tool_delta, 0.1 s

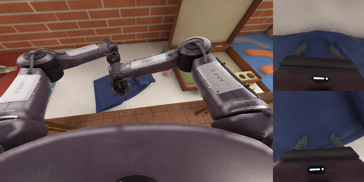R -101 585 313, -9 95 29, 96 0 29, 81. L -150 592 474, -5 98 17, 96 0 29, 80. Base. Camera 612, 0 88 48, 100 0 0

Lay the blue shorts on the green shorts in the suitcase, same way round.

R500500502 L499500504 B500500500
